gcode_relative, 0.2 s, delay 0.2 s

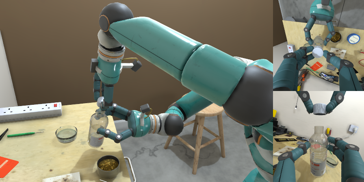R 602 -148 120, 98 2 20, -4 -94 33, 42, tips 0 -29 145, 12 32 147, -12 28 146. L 598 -124 209, 13 -26 -96, -4 96 -27, 21, tips 0 19 146, 12 -20 147, -12 -17 146. Camera 657 461 549, -22 -85 -47, -97 24 2

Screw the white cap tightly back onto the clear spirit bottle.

T1 G91 G1 X0.0 Y0.0 Z0.0 A0.0 B0.0 C0.0 S26.9
T2 G91 G1 X-0.8 Y-1.1 Z-3.0 A0.5 B0.0 C0.0 S5.7
